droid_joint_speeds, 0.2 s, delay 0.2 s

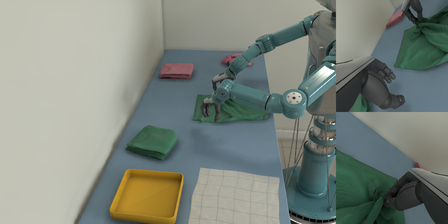R joints 69 9 -80 77 25 -87 89, 575 -44 65, 0 0 -100, 93 -37 0, 0, tips 14 38 125, 21 50 125, 4 50 127. L joints 59 41 -51 76 75 -59 -23, 593 249 92, 0 0 -100, -72 70 0, 44, tips 16 -17 124, 21 -76 125, 4 -76 125. Torso joints 317. Base. Camera 508 1650 966, 18 -84 -52, -98 -18 -4

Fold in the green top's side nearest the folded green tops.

[-0.04, 0.10, 0.04, 0.11, -0.01, -0.16, 0.11, 1.00, 0.000, 0.000, 0.000, 0.000, 0.000, 0.000, 0.000, 0.000, 0.000, 0.00, 0.00, 0.00, 0.00, 0.00, 0.00, 0.00, 0.54, 0.000, 0.000, 0.000, 0.000, 0.000, 0.000, 0.000, 0.000, 0.000, 0.000, 0.000, 0.000, 0.00]
